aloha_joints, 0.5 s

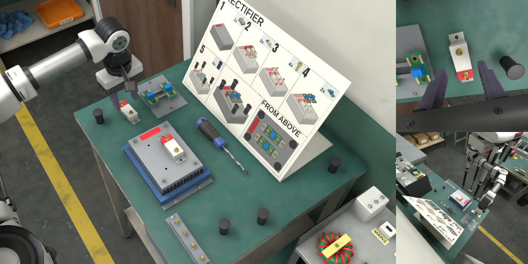R joints -104 93 85 89 87 96 87, 528 476 53, -1 0 -100, -96 -30 1, 46. Torso joints 598. Base. Camera 429 -288 906, 23 55 -80, 93 -38 0
[-1.807, 1.625, 1.477, 1.562, 1.515, 1.672, 1.510, 0.42, 0.598, 0.000, 0.000, 0.000]

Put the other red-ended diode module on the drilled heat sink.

[-1.816, 1.587, 1.517, 1.583, 1.558, 1.627, 1.502, 0.42, 0.598, 0.000, 0.000, 0.000]
